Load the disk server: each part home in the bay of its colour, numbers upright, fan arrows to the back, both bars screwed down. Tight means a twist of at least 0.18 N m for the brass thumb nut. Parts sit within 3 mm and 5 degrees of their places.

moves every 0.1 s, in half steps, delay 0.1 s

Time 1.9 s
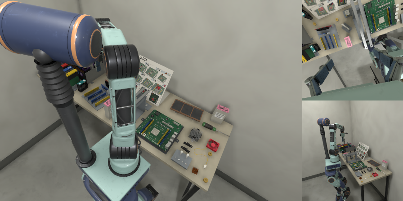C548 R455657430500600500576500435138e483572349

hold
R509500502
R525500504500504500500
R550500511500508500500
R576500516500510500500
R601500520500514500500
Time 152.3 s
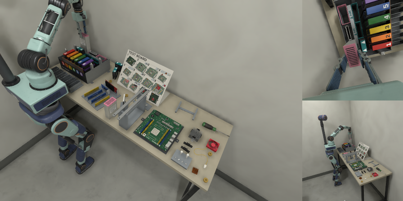C548 R373689599504600495445498416040e375603518

R496626505e505532514
R501506508500500500500
R501504508
hold
hold
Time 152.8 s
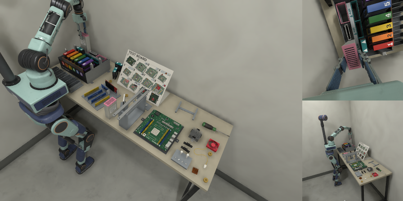C548 R372692601503600492445495417039e376606520

hold
R499492502
R500480500
R500466500
R500460500
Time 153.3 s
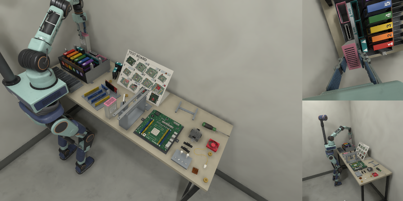C548 R372691601503600493445496416039e376605519

R500464500
R500470500
hold
R498492499
hold
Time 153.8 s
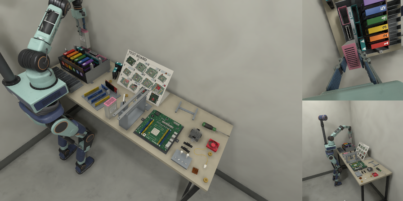C548 R372683601503600494445497416039e375603518

hold
hold
R501490498
R500486500
R498496499501500498500
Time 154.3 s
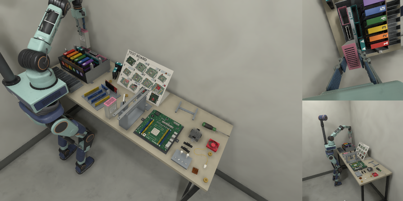C548 R372682601503600494445496416039e375603518

R494514498
R497518498500500497500
R500512500
R500504500
hold
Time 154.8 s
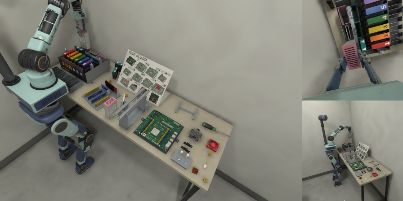C548 R372686601505600494445497416039e374603518

hold
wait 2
R497506500504500501500
R496514502507502501500
R496514502507502501500
R495510503506502499500
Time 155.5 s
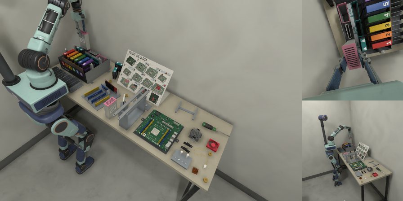C548 R371688601504600497445500417039e375601517

R496504502
hold
hold
hold
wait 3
R501504498
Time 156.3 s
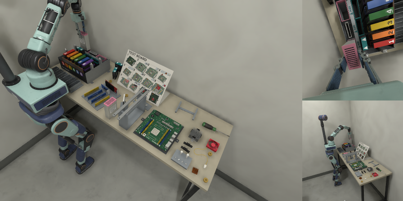C548 R371690601505600499444502417039e375601517

R501512498502500501500
R500518500
R500520500e509510505
R498522499
R501524498
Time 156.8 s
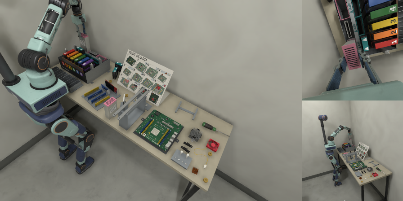C548 R371695601504600500444502417039e376602517

R501528498
R500536500
R500544500
R500548500
R501552498
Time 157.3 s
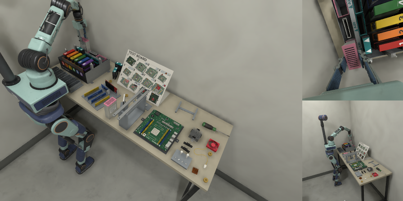C548 R371706601504600500444502417039e377605519

R500550500
R500538500
R500526500
R500518500
R500512500
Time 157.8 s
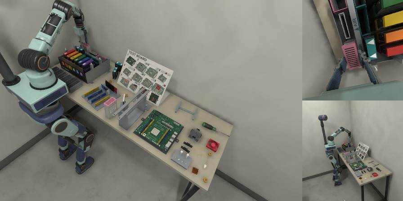C548 R371717601504600500444502417039e377611522

R500504500
hold
hold
R501500498500500500510
R501500498500500500509
hold
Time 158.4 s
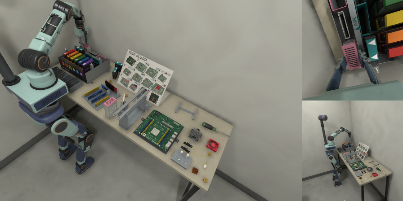C548 R371719601503600500444502417040e377612522

hold
R498496499
R501488498500500503500
R502482497499500504500
R505482497499500504500
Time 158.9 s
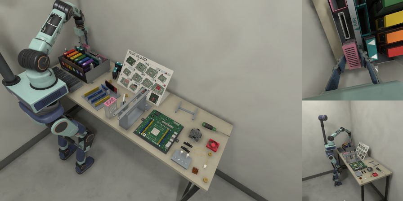C548 R371717601503600500444502417049e377611522

R502488497499500504500
R501494498
hold
hold
R500502500500500500481
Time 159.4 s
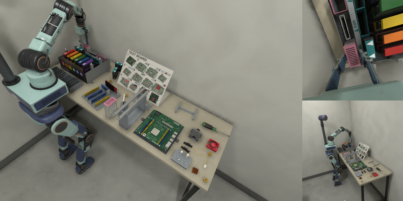C548 R372714601500600499444499417048e379610521

hold
hold
hold
hold
hold
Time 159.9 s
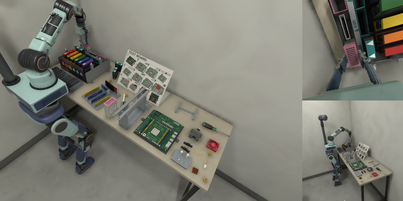C548 R372715601500600499444499417039e379610521

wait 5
R500502500
hold
hold
R500508500
R500514500
R500522500
R502530501e508514503
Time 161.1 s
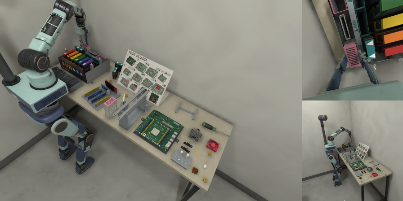C548 R371715601500600499444499417039e379611521

R502536501e509516505
R500540500
hold
hold
R500530500
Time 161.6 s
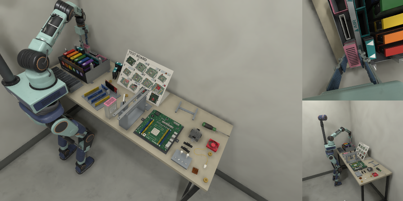C548 R372715601500600500444500417039e379612522

R500520500
R500512500
R500508500500500500510
R500506500500500500509
hold
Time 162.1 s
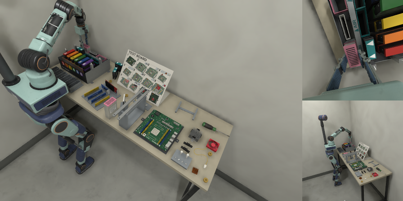C548 R372715601500600500444500417039e379610521

hold
hold
hold
hold
R500486500
R500468500
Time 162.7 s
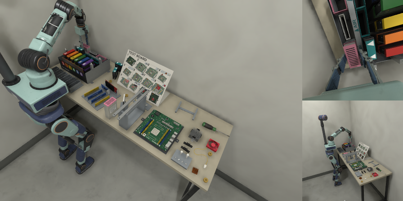C548 R372716601500600500444500417048e379611521

R501446498
R504432495500496500509
R513436474500492500500
R524452450499488502500
R539470424499482502500e540436440
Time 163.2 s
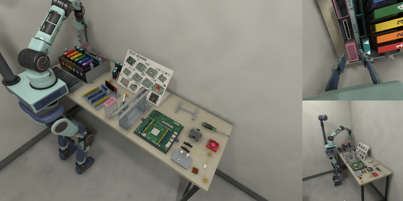C548 R373702598500600500446500416055e380602516

R550486404500478500500e545434429
R553496394498476499500
R552498391497474500500
R552500391499472502500
R555500391499472502500
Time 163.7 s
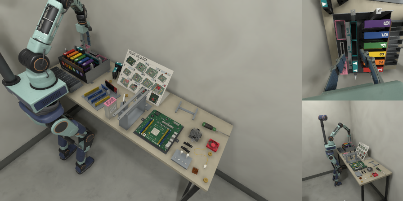C548 R386698572501600500465501406057e390584497

R554500392497470500500e524462424
R554500392497468500500e521468425
R555500391497468500500e512468423
R553500389497468500500e505470425
R552500391497466500500e499474426
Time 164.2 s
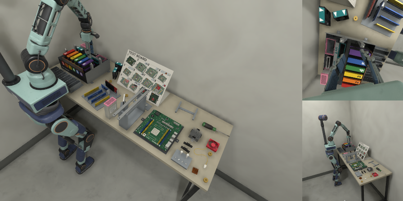C548 R401698542500600500494500400057e395572474

R554500392498466499500e495478428
R555500391498466499500
R556500389497466500500
R555500391497466500500
R554500392500466500500
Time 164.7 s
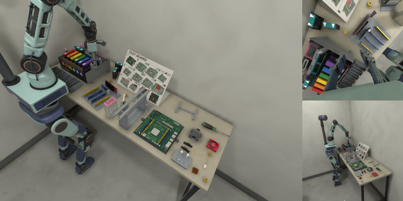C548 R416698512500600500526500403057e393566454

R554500392498466499500
R555500391498468499500
R555500391497468500500e494498449
R555498391497468500500e499500449
R555498388498470499500e500502452
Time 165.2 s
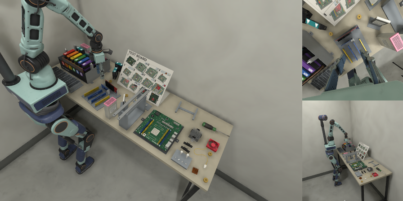C548 R430698482500600500554500416057e389564439

R556500386498472499500e500504452
R555500388498474499500e505510451
R553500394498476499500e508512451
R549504401497478498500e511514453
R542510414497482498500
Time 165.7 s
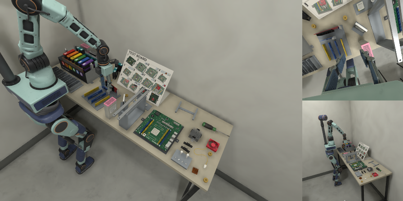C548 R445697452500600501574501433057e390565425

R530518439498488499500
R518526464497492500500
R509528482
R504522495
R499512502
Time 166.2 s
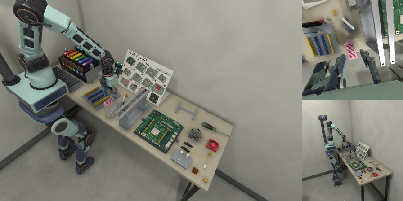C548 R453703437500600500581500441057e395570416

R499504502
hold
hold
hold
R499514504
R497528508
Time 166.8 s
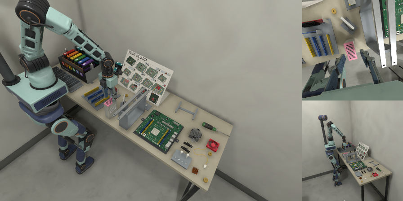C548 R452705437500600499581500441057e397571416

R495542509
R495548506
R498542503
R499528502
R499514502
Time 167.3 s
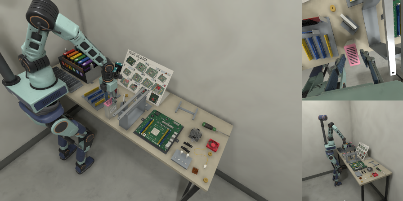C548 R452715439500600499581500441057e404575416

R498504499
hold
R500500500500500500472
hold
hold
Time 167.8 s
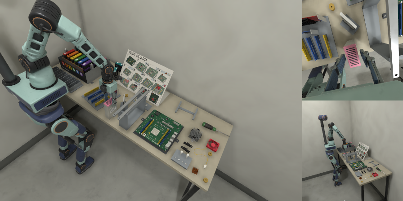C548 R451717439500600499581500441057e406576416

hold
hold
hold
hold
hold
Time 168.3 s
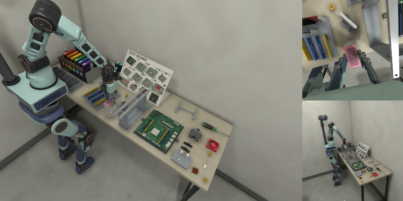C548 R452717439500600499581500441039e406576416

R500484500
R500464500
R501432498e450470496
R502404501501500498500
R500384500
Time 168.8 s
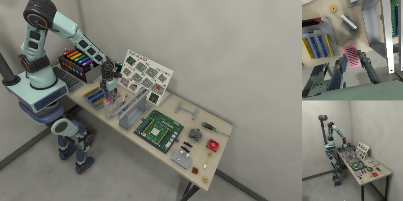C548 R452709439500600499581500441039e400573416

R499378504500504500500
R495378519500512500500
R489390540498520499500
R480410571498526499500
R473432596500530500500
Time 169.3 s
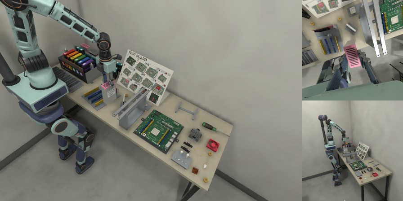C548 R450678443500600500576500435039e378561429

R468456609500532500500
R465472620500536500500
R464488621502536501500
R464494624503538500500
R464498624503540500500e537506491
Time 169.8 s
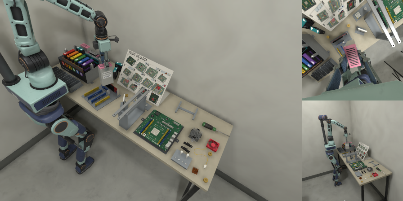C548 R441667473500600499551499414039e369558442

R464498624502542501500e557512489
R465498623503544502500e564516502
R464498624504544501500
R464498621503542500500
R464498621503542500500
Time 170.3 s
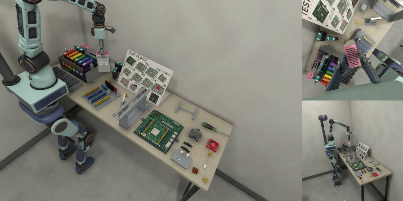C548 R431667507500600499514499401039e384562443

R465500623503542500500
R464498621502540501500
R462498623502540501500e545536579
R464500621503538500500e536538581
R464502621503534500500e522542586
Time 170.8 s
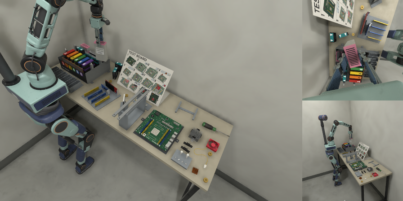C548 R421668540500600498476498403039e398570462

R463506618503532500500e511546593
R466526605503528500500e506548586
R475542584503524500500e503546574
R484556553503518500500e505538552
R493560528503514500500e507526531
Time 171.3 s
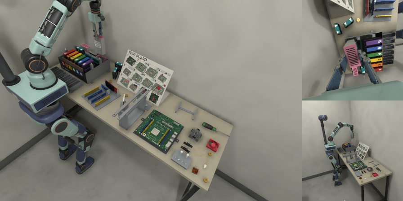C548 R412674570500600499449499414039e402584486

R498546509e507516513
R500526500
R500512497
hold
hold
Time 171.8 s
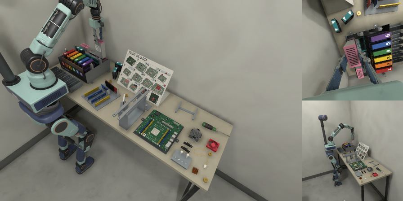C548 R411685574500600500444500417039e403588491

hold
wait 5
R500502500
R500510500
R500520497498502499500
R500524497
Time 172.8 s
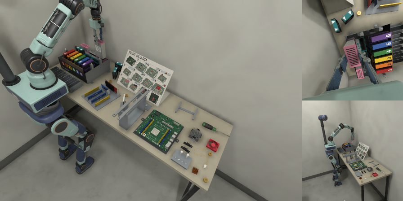C548 R411687574500600500444500417039e404589491

R500524500500500500500
R501526498
R500534500
R498544499
R500550500e513522513
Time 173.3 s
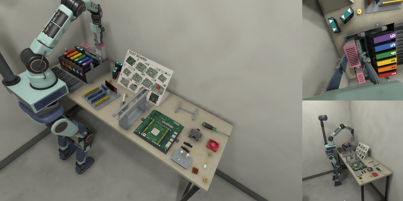C548 R411695574500600500443500418039e405591494

R500554500
R500554500
R500552500
R498540499
R501530498
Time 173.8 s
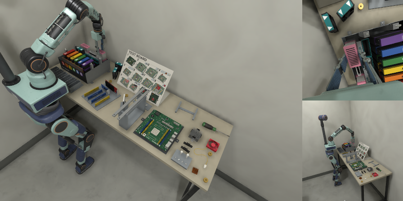C548 R411711574500600499443499418039e407598498

R500524500
R500522500
R500528500
R501534498
R501536498
